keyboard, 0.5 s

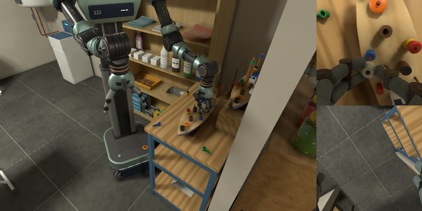R -128 435 552, 0 100 0, 92 0 39, 126, tips 0 -75 146, 12 74 147, -12 74 147. L 241 632 774, 2 100 -3, -54 4 84, 12, tips 0 16 145, 12 -13 146, -12 -14 146. Base. Camera 785, 0 62 79, 100 0 0

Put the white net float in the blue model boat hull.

L> a1 f7 s1 x12
